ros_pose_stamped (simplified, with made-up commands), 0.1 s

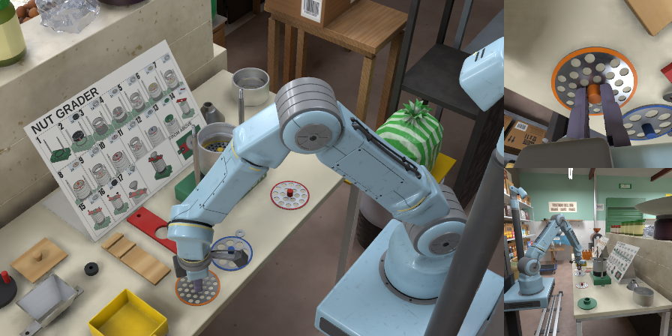R 398 338 18, 0 0 -100, 82 -58 0, 13. Base. Camera -158 844 1091, 45 -55 -70, -78 -63 0
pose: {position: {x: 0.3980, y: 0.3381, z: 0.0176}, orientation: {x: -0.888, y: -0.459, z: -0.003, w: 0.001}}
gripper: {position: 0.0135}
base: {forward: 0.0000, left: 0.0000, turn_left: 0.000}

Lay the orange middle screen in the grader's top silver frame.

pose: {position: {x: 0.3980, y: 0.3381, z: 0.0202}, orientation: {x: -0.888, y: -0.459, z: -0.003, w: 0.001}}
gripper: {position: 0.0000}
base: {forward: 0.0000, left: -0.0002, turn_left: 0.000}
